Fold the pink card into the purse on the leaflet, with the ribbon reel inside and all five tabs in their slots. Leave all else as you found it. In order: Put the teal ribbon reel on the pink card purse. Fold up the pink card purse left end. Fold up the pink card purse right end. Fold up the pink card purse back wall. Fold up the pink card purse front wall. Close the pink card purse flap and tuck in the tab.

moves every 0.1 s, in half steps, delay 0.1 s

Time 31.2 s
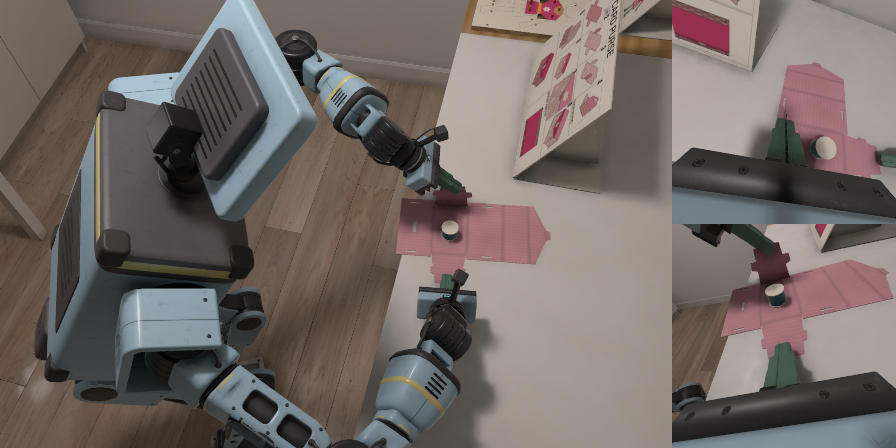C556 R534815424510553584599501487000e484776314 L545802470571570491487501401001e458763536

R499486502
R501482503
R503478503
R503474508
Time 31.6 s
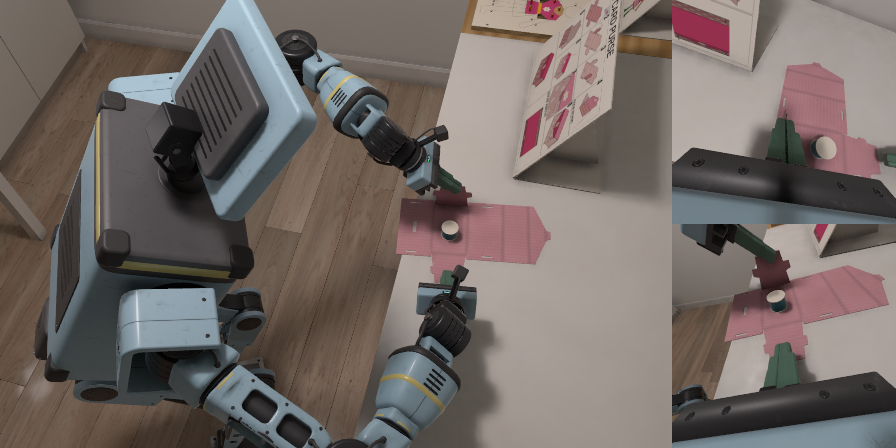C556 R534812424511553584599501486000e484775314 L545802470571570491487501401001e458763536

R503472514
R503470519
R504470523
R506470528
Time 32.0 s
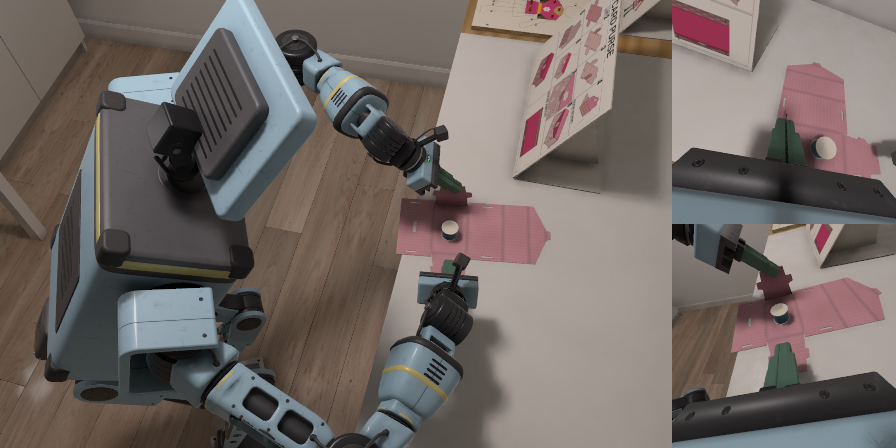C556 R534805427511553584599501486000e486772316 L545802470571570491487501401001e458763536

R506472535
R508476540e522482530
R508484544
R508492544
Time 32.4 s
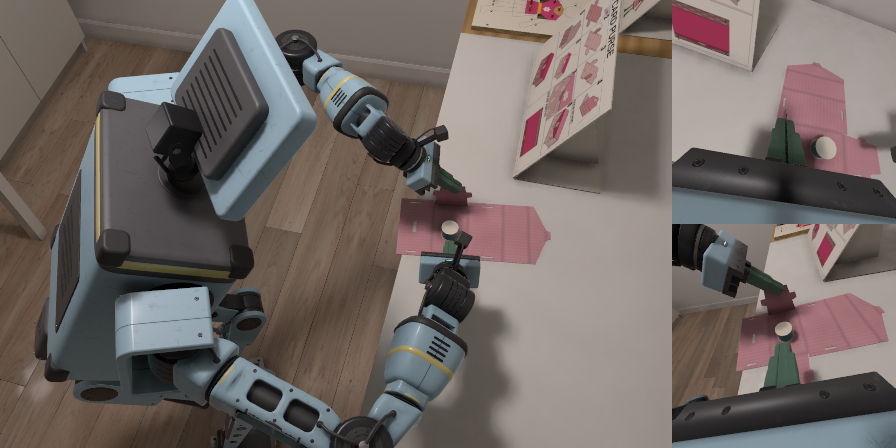C556 R535799435511553584599501487000e490769321 L545802470571570491487501401001e458763536

R507496542
R508502535
R504504527 L500508500
R503504514
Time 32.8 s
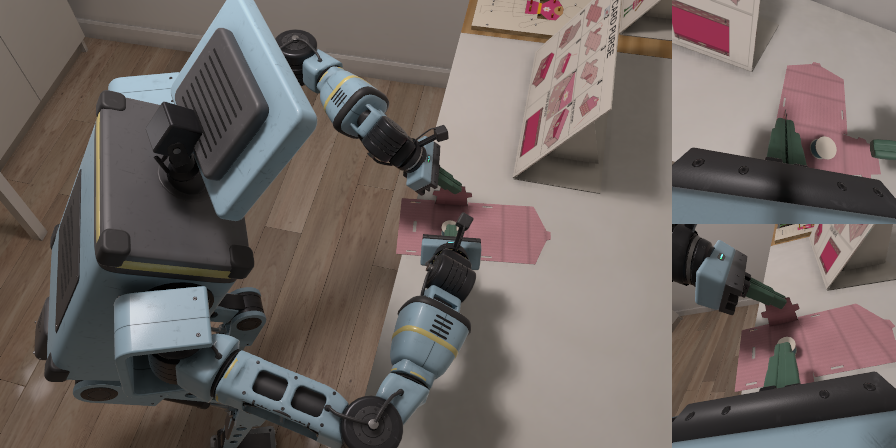C556 R536799444511553584599501487000e494768329 L545802470571570491487501401001e458763536

hold
hold
hold
R499506487503500499500
R495512470
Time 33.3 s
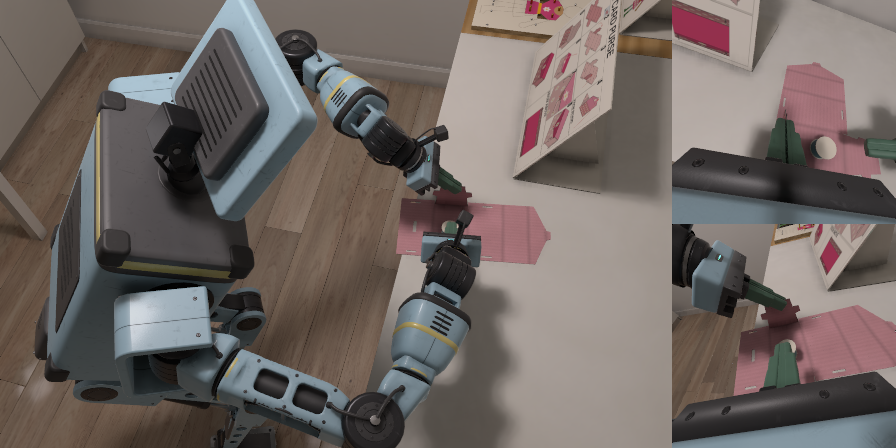C556 R537799445511553584599501487000e494768330 L545802470571570491487501401001e458763536

R492520450504500500500
R491524436504500500500
R490528434504500500500
R490526438507500498500
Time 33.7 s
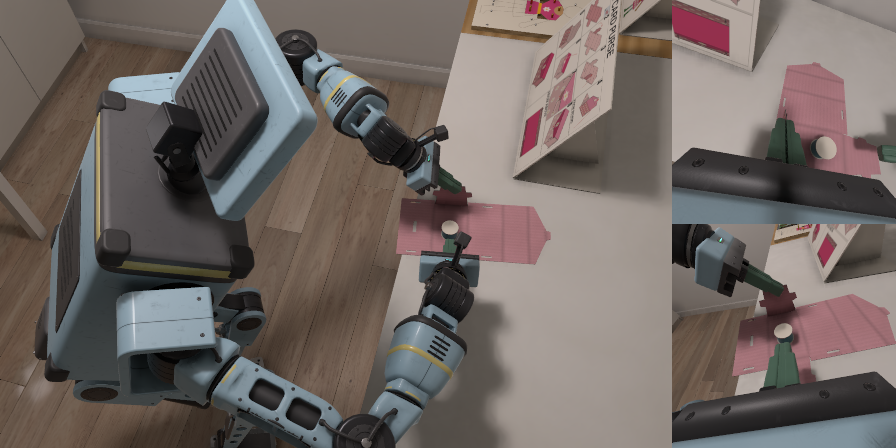C556 R535803435512551585599500486000e489772321 L545802470571570491487501401001e458763536

R493526448
R495526459504498500500
R495530474
R498534484
